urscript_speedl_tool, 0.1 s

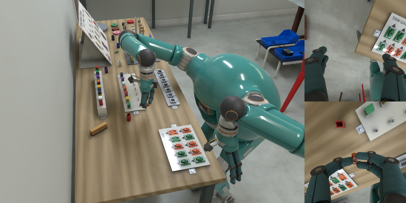R -27 760 955, -1 100 0, 28 0 96, 6, tips 0 -14 130, 12 10 131, -12 10 131. L 226 725 599, 1 100 0, -48 0 87, 126, tips 0 75 145, 12 -74 147, -12 -74 147. Base. Camera 1640, 0 61 79, 100 0 0

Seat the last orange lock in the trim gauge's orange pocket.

speedl(in_tool([-0.210, -0.147, 0.075, 0.04, 0.01, -1.20]), a=5) # right
rq_move(255) # right
set_thumb([0.000, 0.000, 0.000]) # right
set_index([0.000, 0.000, 0.000]) # right
set_middle([0.000, 0.000, 0.000]) # right
speedl(in_tool([0.000, 0.000, 0.000, 0.00, 0.00, 0.00]), a=5) # left
rq_move(0) # left
set_thumb([0.000, 0.000, 0.000]) # left
set_index([0.000, 0.000, 0.000]) # left
set_middle([0.000, 0.000, 0.000]) # left
set_base([0.000, 0.000, 0.00])
